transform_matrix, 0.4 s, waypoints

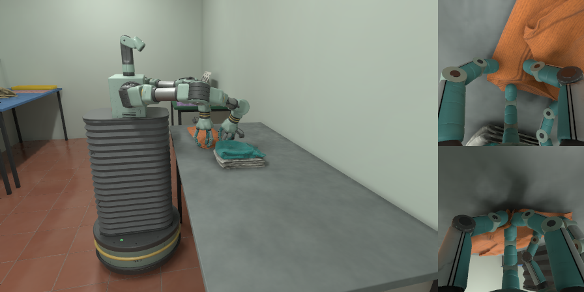R 507 -213 25, -29 36 -89, -96 -12 26, 4, tips 0 -12 144, 7 4 143, -9 4 143. L 408 -214 17, 0 0 -100, 49 87 0, 37, tips 0 27 146, 23 -13 146, -23 -13 146. Base. Camera 156 -1557 473, 23 92 -32, 97 -23 2
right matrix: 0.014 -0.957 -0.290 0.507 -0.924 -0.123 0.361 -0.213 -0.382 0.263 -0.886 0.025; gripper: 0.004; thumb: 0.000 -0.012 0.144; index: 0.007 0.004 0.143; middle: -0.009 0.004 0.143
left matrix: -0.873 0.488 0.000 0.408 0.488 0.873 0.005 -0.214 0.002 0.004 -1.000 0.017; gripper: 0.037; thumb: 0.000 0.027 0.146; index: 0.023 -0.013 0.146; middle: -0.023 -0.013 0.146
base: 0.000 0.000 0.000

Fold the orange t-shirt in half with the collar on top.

right matrix: 0.014 -0.957 -0.291 0.507 -0.924 -0.123 0.362 -0.213 -0.382 0.263 -0.886 0.025; gripper: 0.012; thumb: 0.000 0.007 0.132; index: -0.016 -0.009 0.125; middle: 0.014 -0.009 0.125
left matrix: -0.873 0.488 0.003 0.409 0.488 0.873 0.003 -0.214 -0.001 0.004 -1.000 0.014; gripper: 0.009; thumb: 0.000 0.016 0.143; index: 0.011 -0.006 0.142; middle: -0.010 -0.005 0.142
